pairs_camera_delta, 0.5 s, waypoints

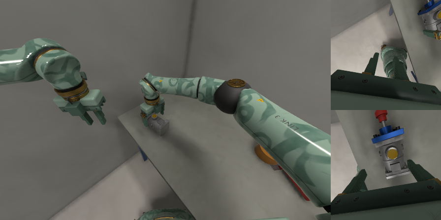R -60 43 592, 0 70 72, 69 -52 50, 105. L -248 39 396, 0 70 72, 100 -4 3, 37. Base. Head -3 46. Camera 570, 0 -70 -72

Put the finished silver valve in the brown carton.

R: position x=+1 y=+1 z=-1 rotation rx=+0.0 ry=+0.0 rz=+0.0 | L: position x=+1 y=+0 z=-1 rotation rx=+0.1 ry=+0.4 rz=-0.8 | base forward=+13 left=+8 turn_left=-0.1
